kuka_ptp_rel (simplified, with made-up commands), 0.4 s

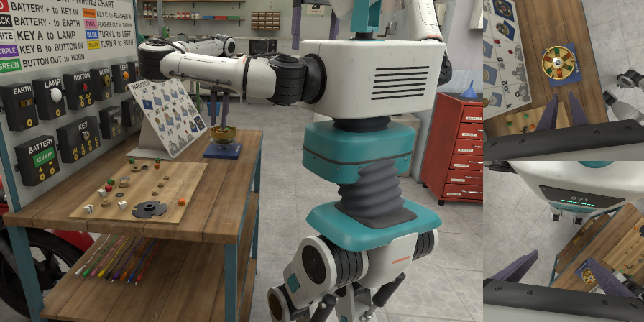R joints 150 15 -100 88 -33 98 -107, 305 -21 1222, 0 0 -100, 0 100 0, 128. L joints 100 57 -91 114 91 -90 20, 449 249 963, 16 1 -99, -60 -79 -10, 26. Torso joints 333. Base. Camera -633 664 1264, 85 -40 -36, -42 -91 1

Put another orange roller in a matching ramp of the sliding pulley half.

R: PTP_REL {A1 0.02, A2 -0.04, A3 0.02, A4 -0.08, A5 0.02, A6 0.06, A7 0.00}
L: PTP_REL {A1 -2.03, A2 17.89, A3 0.93, A4 12.10, A5 1.53, A6 0.14, A7 -22.97}
L: GRIP(26.0)
